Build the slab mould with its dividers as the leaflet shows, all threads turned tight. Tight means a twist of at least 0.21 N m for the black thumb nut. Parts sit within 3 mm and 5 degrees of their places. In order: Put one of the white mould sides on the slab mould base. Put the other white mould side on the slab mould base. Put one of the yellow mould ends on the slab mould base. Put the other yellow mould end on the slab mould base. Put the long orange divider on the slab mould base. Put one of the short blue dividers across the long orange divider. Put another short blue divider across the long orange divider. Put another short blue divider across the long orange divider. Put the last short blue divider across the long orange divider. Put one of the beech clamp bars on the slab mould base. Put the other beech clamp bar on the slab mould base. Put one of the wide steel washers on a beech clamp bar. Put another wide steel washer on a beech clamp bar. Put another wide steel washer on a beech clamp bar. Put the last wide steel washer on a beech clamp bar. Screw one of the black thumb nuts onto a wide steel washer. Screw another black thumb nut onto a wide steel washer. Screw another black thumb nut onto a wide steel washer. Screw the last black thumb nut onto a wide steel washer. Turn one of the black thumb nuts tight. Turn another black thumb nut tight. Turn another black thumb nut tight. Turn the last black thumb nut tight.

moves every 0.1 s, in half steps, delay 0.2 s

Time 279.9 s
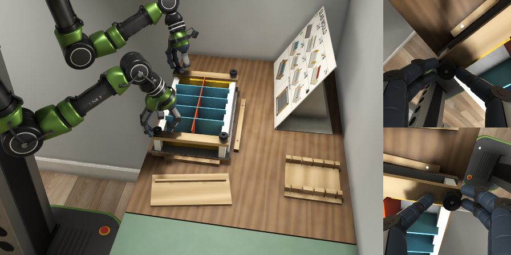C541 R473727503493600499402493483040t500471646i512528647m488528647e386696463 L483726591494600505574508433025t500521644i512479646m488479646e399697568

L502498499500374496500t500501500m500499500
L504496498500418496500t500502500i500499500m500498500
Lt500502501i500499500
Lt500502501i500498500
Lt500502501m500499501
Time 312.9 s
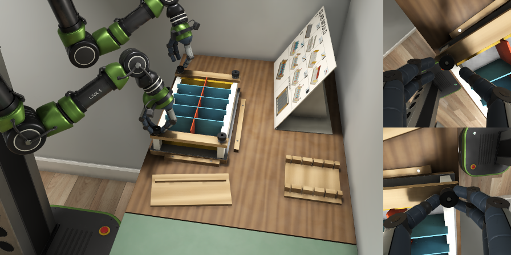C541 R471727506492600502403492523016t500483644i512517646m488516646e387695465 L486719591496600505565507424036t500527646i512474647m488474646e403696570

hold
hold
hold
Rt500521490i500483493
R500498504500516500500
R502498504500540500500
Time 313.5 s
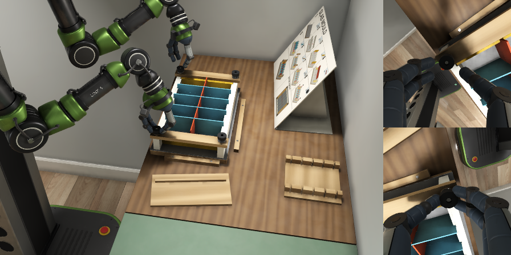C541 R471727505493600503407492536016t500483644i512516646m488516646e388695466 L486719591496600505565507424036t500527646i512474647m488474646e404696570

R503498505500550500500
R503496505499540498500
hold
hold
hold
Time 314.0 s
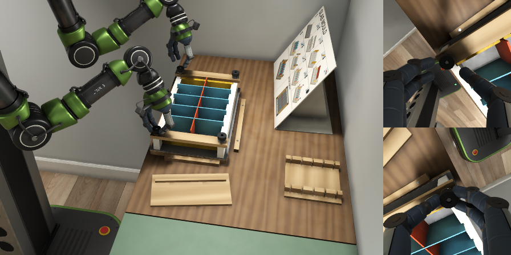C541 R471727505494600504417493555015t500483644i512516646m488516646e390694468 L486719591496600505565507424036t500527646i512474647m488474646e404696570

R503496505502502499500
R503496505502506499500
R503496505502528499500
R503498505502550499500
R503496505500548500500
hold
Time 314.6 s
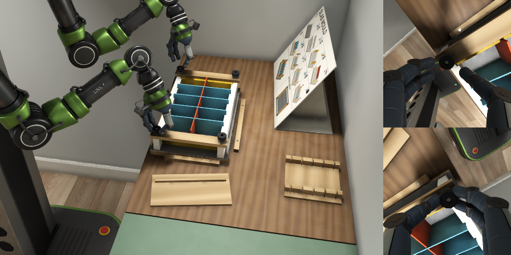C541 R471727505494600504422493562015t500484644i512516646m488516646e391694469 L486719591496600505565507424036t500527646i512474647m488474646e404696570

hold
hold
hold
R504498505502530499500
R504496503502552499500
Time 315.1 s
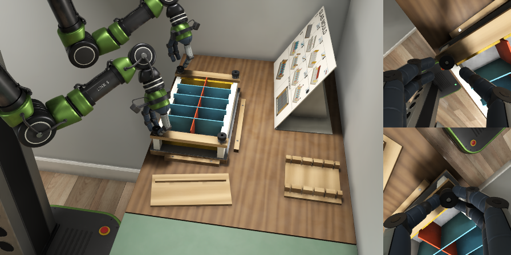C541 R471727505495600505434493574015t500483644i512516646m488516646e393693470 L486719591496600505565507424036t500527646i512474647m488474646e404696570

R504496503501552497500
Rt500520491m500480491
hold
hold
hold
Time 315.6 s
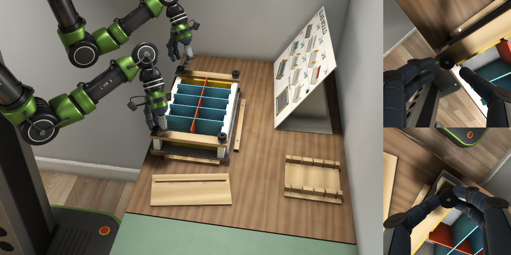C541 R470727505496600506452493587015t500483644i512516646m488516646e395693471 L486719591496600505565507424036t500527646i512474647m488474646e404696570

Rt500515494i500488495m500484493
Rt500505498i500496498m500494498
Rt500499500i500501500m500501500
Rt500498500i500502500m500502500
Rt500497500i500503500m500503500
R502498504t500497500i500504500m500504500
Rt500495500i500505500m500506500
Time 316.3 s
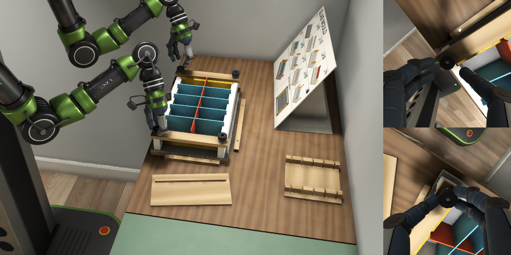C541 R471727505497600506454493588021t500480644i512519646m488518646e395692471 L486719592496600505565507424036t500527646i512474647m488474646e404696570

Rt500494501i500505500
Rt500497501i500503500
Rm500502500
R496498497501492502500
R495496498501454502500
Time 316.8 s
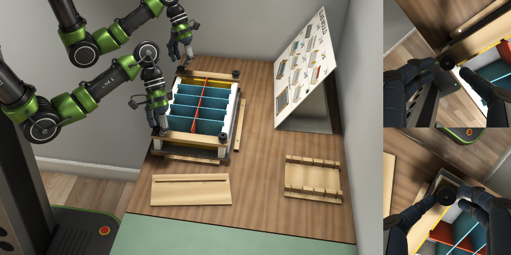C541 R471727506497600506454493589032t500474645i512524646m488524646e395692472 L486719592496600505565507424036t500527646i512474647m488474646e403696570

R491496500500408500500
R491496500500372500500
R493496499501356497500
R499496498501352497500
R501498497501358497500
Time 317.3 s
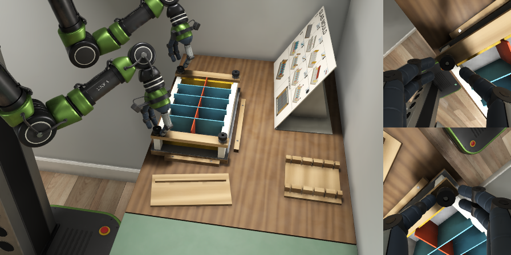C541 R470727506494600505424492565032t500475645i512524646m488524646e391694469 L486720592496600505565507424036t500527646i512474647m488474646e403696570

R504498498501396497500
hold
hold
hold
hold
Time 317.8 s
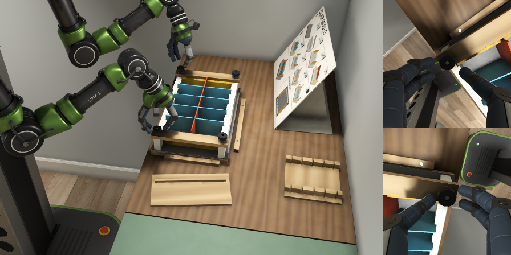C541 R471727506493600499401492486032t500475645i512524646m488524646e386696463 L486719592496600505565507424036t500527646i512474647m488474646e404696570

hold
R498502496t500508500i500492500m500492500
R500504496t500503500i500498500m500498500
Rt500511497i500491498m500491498
Rt500499500i500495500m500495500
Rt500499500
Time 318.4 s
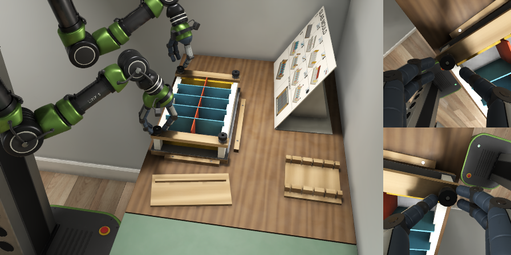C541 R471727506493600499401493485024t500479645i512520646m488521647e386696463 L486719592496600505565507424036t500527646i512474647m488474646e404696570

R497498499500504500500t500504499i500497500m500498500
R499500498500522500500t500516494i500490496m500490496
R500500500500542500500t500525488i500483492m500483492
R500500500500558500500t500525488i500481492m500481492
R500498500499562498500t500524489i500481492m500480492
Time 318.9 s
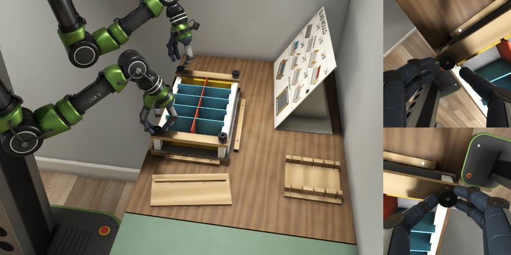C541 R471727506492600499401492490019t500481644i512517646m488517646e386696464 L486719592496600505565507424036t500527646i512474647m488474646e404696570

R498496501499548498500i500481492
hold
hold
hold
hold
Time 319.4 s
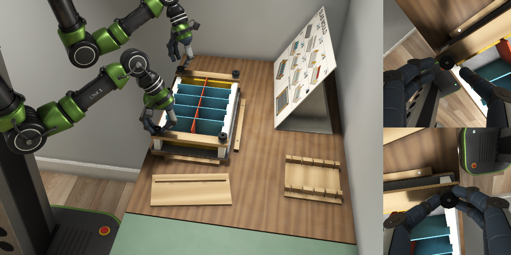C541 R471727505493600501403493521015t500484643i512516646m488517646e387695465 L486719591496600505565507424036t500527646i512474647m488474646e404696570

R500498504502528499500
R500498504502550499500
R500498504502550499500
Rt500522490i500483493m500479491
hold
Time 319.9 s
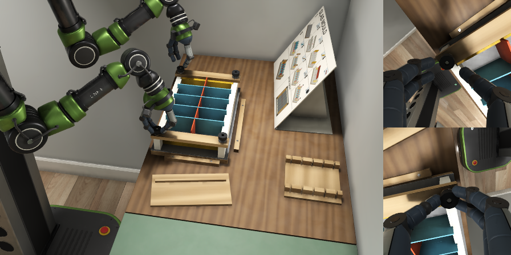C541 R471727505493600503407493536015t500484643i512515645m488518646e389695466 L486719591496600505565507424036t500527646i512474647m488474646e404696570

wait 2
Rt500517493i500488495m500483493
Rt500506498i500496498m500494498
Rt500499500i500501500m500501500
Rt500498500i500502500m500502500
Rt500497500i500503500m500503500
Rt500497500i500504500m500503500
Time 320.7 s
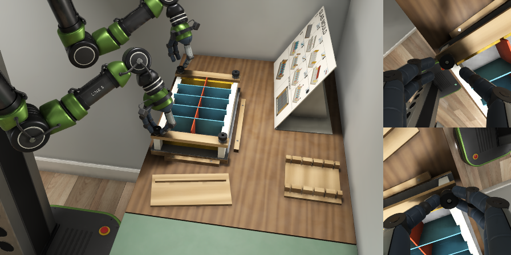C541 R471727505493600503411493544019t500481644i512516645m488520646e389695467 L486719591496600505565507424036t500527646i512474647m488474646e404696570

Rt500497500i500504500m500503500
Ri500503500
R498498501500496500500t500501500
R495496498500472500500t500501500
R493492494500448500500i500499500
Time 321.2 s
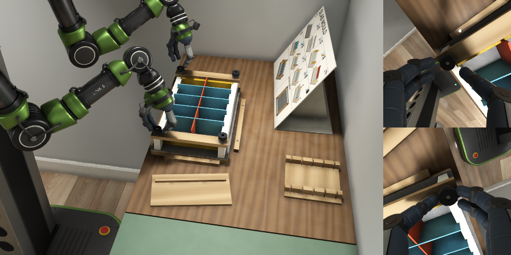C541 R472727506494600503411493545027t500478644i512521646m488523646e389695467 L486720592496600505565507424036t500527646i512474647m488474646e404696570

R493492494500448500500
R496494495t500499500i500501500m500501500
Rt500497501i500502501
hold
Rt500497501i500502500
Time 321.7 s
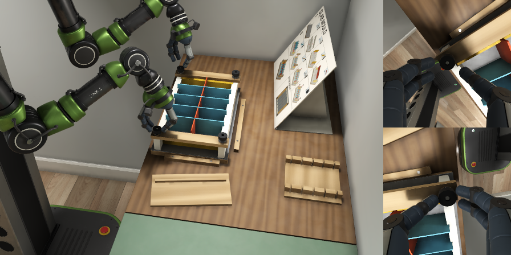C541 R471726506493600502402493521026t500479644i512521646m488524646e387695465 L486719592496600505565507424036t500527646i512474647m488474646e403696570

Rt500498501i500502500
R497500499t500503501i500495500m500495500
R499502498i500496500
R499504498t500504500
Rt500505500i500496500m500495500
Rt500505500i500496500m500495500
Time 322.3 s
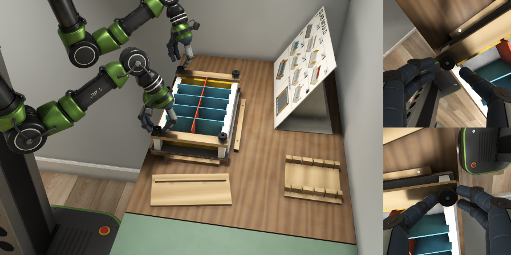C541 R471727506493600502402493520024t500479646i512520646m488520647e387695465 L486719592496600505565507424036t500527646i512474647m488474646e404696570

Ri500499500m500495500
R497500499500510500500t500507497i500494498m500495498
R499500498500528500500t500515493i500488496m500489496
R500500500500544500500t500515493
R500498500500554500500t500515494i500488496m500489496
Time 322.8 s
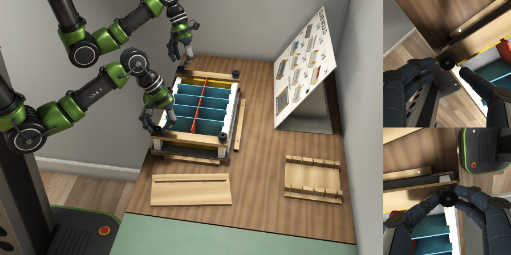C541 R471727506493600502403493521019t500482646i512519647m488517647e387695465 L486719592496600505565507424036t500527646i512474647m488474646e404696570

R498498501499548498500t500517493i500486495m500487495
Rt500519492i500483494m500485494
R499498503t500521490i500481493m500483493
hold
hold
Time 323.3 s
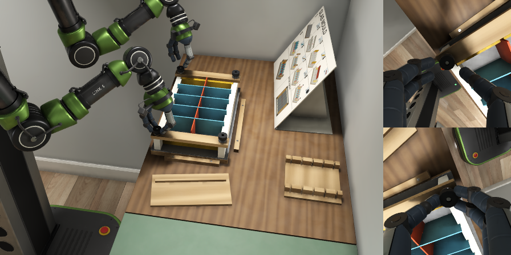C541 R471727505494600503412493548017t500483645i512518646m488516646e389695467 L486719591496600505565507424036t500527646i512474647m488474646e404696570

hold
R497498499502530499500
R497498499502552499500
R497498499500552500500
Rt500521491m500486495
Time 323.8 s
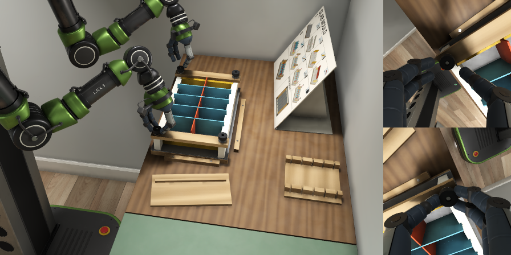C541 R471727506494600504417493555016t500483644i512518646m488515646e391694468 L486719592496600505565507424036t500527646i512474647m488474646e403696570

Rt500520491i500480492m500491496
Ri500481492m500493497
Rt500519492i500482493m500494498
hold
Rt500510497i500490497m500497499 L512490497500492500500t500498499i500502499m500501500
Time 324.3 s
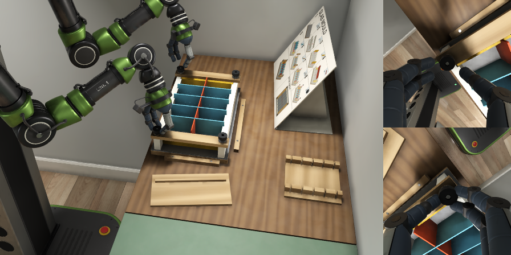C541 R472727506495600505428493569014t500484644i512519647m488511645e392694469 L486719592496600505565507424036t500527646i512474647m488474646e403696570

Rt500500499i500499500m500499500 L536478492499480498500t500494499i500505499m500504500
R494498496500498500500t500499500i500501500m500501500 L571472486497464495500t500498500i500502500m500501500
R493498494500492500500t500498500i500503500m500503500 L606474481495450494500t500496499i500504499m500503499
R492488493501490502500t500497500i500504500m500504500 L635482476494442492500t500502500i500499500m500499500
R493468494t500495500i500506499m500510500 L652490475496436491500
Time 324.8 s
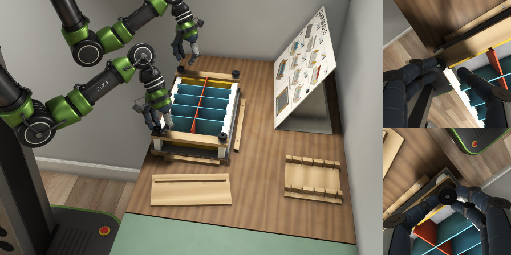C541 R472727506495600505428493569018t500481645i512520647m488512645e392694469 L493717591496600504574506433030t500523645i512477646m488476646e407695571

R506448493500490500500t500494500i500503500m500512501 L655500473497436488500t500503501m500499501
R531434492498480496500t500495501m500511501 L653508472497436488500
R569442487497464495500t500498500m500505501 L637520475498442487500
R609456482495450494500 L612528480499448489500
R638476474496440491500m500499500 L575530486500462491500
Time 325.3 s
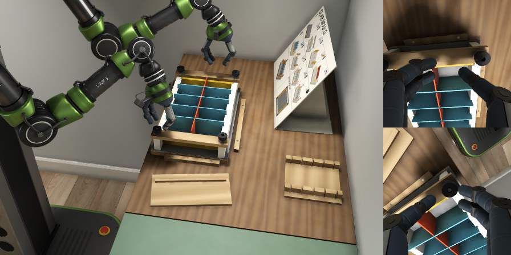C541 R474720505495600504422493562033t500474645i512525647m488525646e393693470 L522716586500600500595500470033t500526645i512476646m488475647e424690573

R655488471495436489500 L540520492
R656500470497434488500 L515508495500490496500
R653508472498436487500
R634518474499440489500
R610528479501448488500
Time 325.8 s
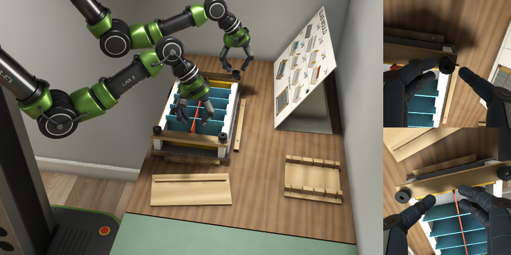C541 R502716501499600500403499525033t500474645i512524647m488525646e408688472 L535721584504600500599496490033t500526646i512476646m488475647e432686571

R576530484500462491500
R541522489501478493500
R515510495
hold
hold
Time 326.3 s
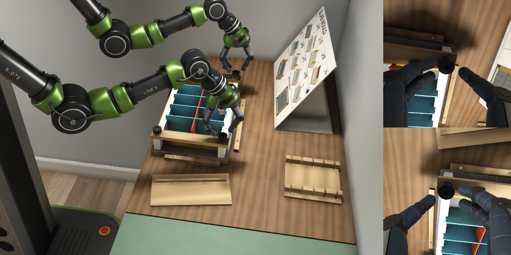C541 R520721497504600500400504496033t500474645i512524647m488525646e419682471 L536721584505600500599495490033t500526646i512476646m488475647e432686571

hold
R496510497 L498510496
R496520497 L498518496
R496530495 L498528496
R496530497 L496526497
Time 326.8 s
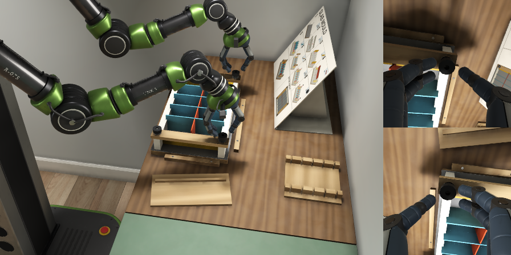C541 R521722497505600500400505496033t500474645i512524647m488525646e419682470 L535722584505600500599495490033t500526646i512476646m488475647e432686571

R494522496 L495520498
R493512494 L495510498
R485502483 L495502498
R477498469
R464498466 L495498498
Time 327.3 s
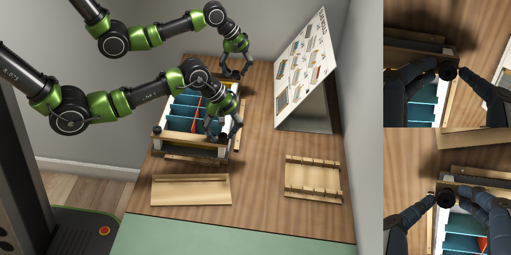C541 R520726497505600500400505496033t500474645i512524647m488525646e418683470 L535726584505600500599495490033t500526646i512476646m488475647e431687571

R453498471 L494498496
R447500490t500502500 L484498485
R443500509t500504500 L474498473
R457500536t500505500 L459498470
R473500555t500506500 L451498477
